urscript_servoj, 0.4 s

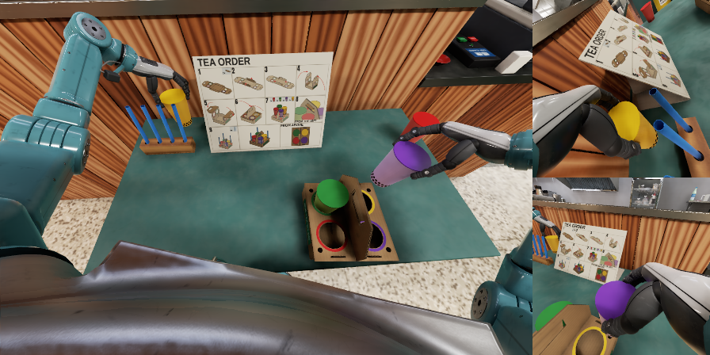R joints 25 32 15 118 75 -97 18, 449 -257 207, -14 58 -80, 96 28 4, 70, tips 15 6 124, 21 91 125, 4 90 125. L joints 64 42 -18 56 71 -86 -52, 606 422 152, 0 0 -100, -71 71 0, 69, tips 15 -6 124, 22 -90 125, 4 -90 125. Torso joints 274. Base. Camera 148 13 533, 50 10 -86, 20 -98 0
servoj([0.4447, 0.5605, 0.2701, 2.0520, 1.3113, -1.6851, 0.3225]) # right
rq_move(70) # right
set_thumb([0.015, 0.006, 0.124]) # right
set_index([0.021, 0.091, 0.125]) # right
set_middle([0.004, 0.090, 0.125]) # right
servoj([1.1156, 0.7329, -0.3199, 0.9732, 1.2358, -1.4935, -0.9163]) # left
rq_move(72) # left
set_thumb([0.015, -0.006, 0.124]) # left
set_index([0.022, -0.090, 0.125]) # left
set_middle([0.004, -0.090, 0.125]) # left
set_torso([0.274])
set_base([0.000, 0.000, 0.0000])

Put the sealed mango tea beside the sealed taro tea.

servoj([0.1548, 0.6599, 0.3992, 2.1767, 1.6501, -1.6873, 0.1228]) # right
rq_move(109) # right
set_thumb([0.017, 0.038, 0.120]) # right
set_index([0.020, 0.069, 0.124]) # right
set_middle([0.005, 0.080, 0.124]) # right
servoj([1.2972, 0.7456, -0.3431, 0.9787, 1.2270, -1.6447, -0.8317]) # left
rq_move(112) # left
set_thumb([0.017, -0.031, 0.122]) # left
set_index([0.020, -0.070, 0.124]) # left
set_middle([0.004, -0.083, 0.124]) # left
set_torso([0.276])
set_base([0.000, 0.000, 0.0001])
